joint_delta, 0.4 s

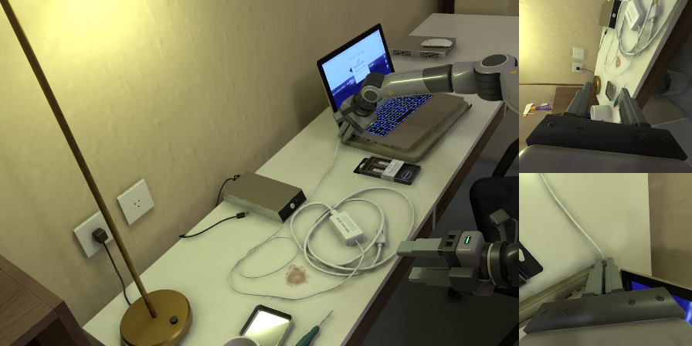R joints 112 93 -125 57 -96 49 -68, 340 -820 42, 32 -43 -85, 52 -67 53, 8. L joints 97 -8 -105 108 -162 71 13, 390 -193 155, 72 -60 -34, -28 21 -94, 50. Torso joints 240. Camera 616 358 780, -1 -83 -56, -98 13 -18

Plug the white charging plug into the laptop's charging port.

R467436475388634551417492 L500498500498502500499500
